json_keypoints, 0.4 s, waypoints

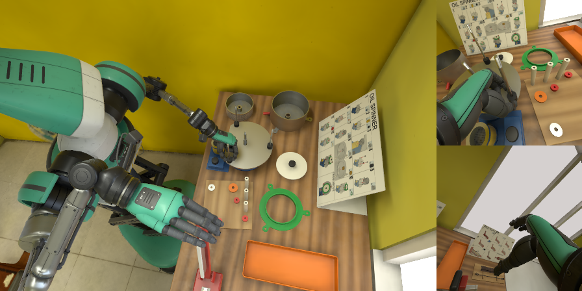R 452 -219 571, 49 -9 -87, 85 -15 50, 96, tips 15 -12 123, 21 106 124, 4 106 125, -13 107 122, -28 104 102. L 424 161 107, 12 -40 -91, -96 -28 0, 8, tips 16 -31 124, 16 -63 125, 6 -45 63, -10 -43 56, -22 -42 51. Base. Camera 574 -343 1129, -18 47 -86, 97 22 -8
{"right": {"points": [393.0, -207.9, 675.0, 402.5, -210.1, 542.1, 501.5, -227.3, 600.1], "thumb": [15.0, -12.0, 123.1], "index": [21.1, 105.7, 124.2], "middle": [4.0, 106.3, 125.3], "ring": [-12.5, 106.7, 121.6], "little": [-28.2, 104.4, 102.2]}, "left": {"points": [409.7, 208.9, 216.1, 410.7, 156.7, 107.2, 437.6, 164.7, 107.2], "thumb": [16.2, -31.0, 123.9], "index": [16.1, -63.2, 125.4], "middle": [6.4, -44.9, 63.0], "ring": [-10.0, -43.4, 55.7], "little": [-21.7, -41.6, 50.9]}, "base": [0.0, 0.0, 0.000]}

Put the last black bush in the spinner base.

{"right": {"points": [393.1, -207.9, 674.9, 402.7, -210.1, 542.0, 501.6, -227.3, 600.0]}, "left": {"points": [410.0, 208.9, 220.2, 408.9, 156.1, 111.2, 440.0, 165.4, 111.3], "thumb": [16.3, -27.5, 124.2], "index": [16.0, -65.7, 125.5], "middle": [6.4, -45.0, 63.0], "ring": [-10.1, -43.7, 55.5], "little": [-21.0, -40.7, 51.6]}, "base": [0.0, 0.1, 0.000]}
